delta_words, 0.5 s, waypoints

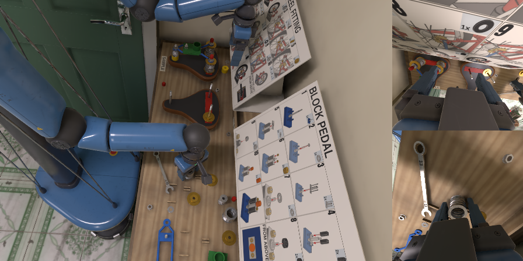R 65 827 347, 0 100 0, 79 0 62, 47. L 204 641 723, 0 100 0, -3 0 -100, 94. Base. Camera 865, 9 85 52, 99 -11 0

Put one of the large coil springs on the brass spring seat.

R down 7 tipaway 0 close 19 L right 0 B500500500
